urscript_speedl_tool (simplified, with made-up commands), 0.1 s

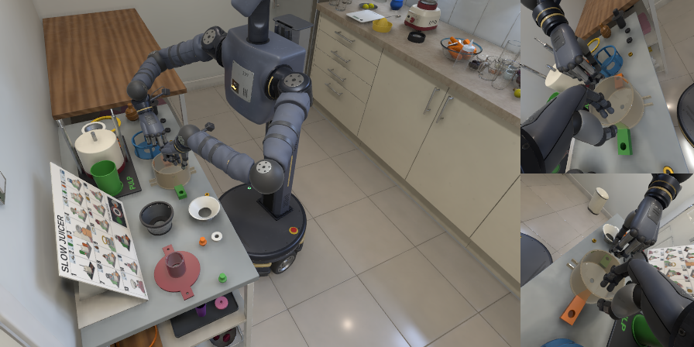R -359 854 1030, 0 100 0, 56 0 -83, 20, tips 15 29 124, 24 65 125, 6 64 125, -10 40 66, -22 39 59. L -266 855 926, 0 100 0, 75 0 -66, 20, tips 15 -29 124, 23 -65 126, 6 -64 125, -10 -40 66, -22 -39 60. Base. Camera 1718, 3 69 72, 100 -4 0

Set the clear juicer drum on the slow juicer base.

right: speedl(in_tool([0.000, 0.000, 0.000, 0.00, 0.00, 0.00]), a=5)
right: rq_move(201)
right: set_thumb([0.000, 0.000, 0.000])
right: set_index([0.000, 0.000, 0.000])
right: set_middle([0.000, 0.000, 0.000])
right: set_ring([0.000, 0.000, 0.000])
right: set_little([0.000, 0.000, 0.000])
left: speedl(in_tool([0.000, 0.000, 0.000, 0.00, 0.00, 0.00]), a=5)
left: rq_move(201)
left: set_thumb([0.000, 0.000, 0.000])
left: set_index([0.000, 0.000, 0.000])
left: set_middle([0.000, 0.000, 0.000])
left: set_ring([0.000, 0.000, 0.000])
left: set_little([0.000, 0.000, 0.000])
set_base([0.000, 0.000, 0.00])
